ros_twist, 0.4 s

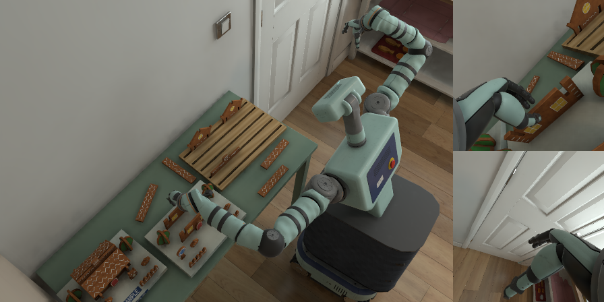R 379 -410 295, 0 0 -100, 87 -50 0, 81, tips 13 -10 103, 18 89 104, 3 90 105. L 567 530 98, 7 0 -100, -100 4 -7, 20, tips 13 -23 104, 18 -56 106, 3 -55 105. Base. Camera -87 1036 1647, 35 -43 -83, -81 -58 -4

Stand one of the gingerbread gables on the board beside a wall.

right_twist: {linear: {x: -0.001, y: 0.000, z: 0.000}, angular: {x: 0.00, y: 0.00, z: 0.00}}
right_gripper: {position: 0.081}
right_thumb: {thumb_x: 0.000, thumb_y: 0.000, thumb_z: 0.000}
right_index: {index_x: 0.000, index_y: 0.000, index_z: 0.000}
right_middle: {middle_x: 0.000, middle_y: 0.000, middle_z: 0.000}
left_twist: {linear: {x: 0.051, y: -0.108, z: 0.158}, angular: {x: -0.01, y: 0.04, z: -0.02}}
left_gripper: {position: 0.020}
left_thumb: {thumb_x: 0.000, thumb_y: 0.000, thumb_z: 0.000}
left_index: {index_x: 0.000, index_y: 0.000, index_z: 0.000}
left_middle: {middle_x: 0.000, middle_y: 0.000, middle_z: 0.000}
cmd_vel: {linear: {x: 0.000, y: 0.000}, angular: {z: 0.000}}
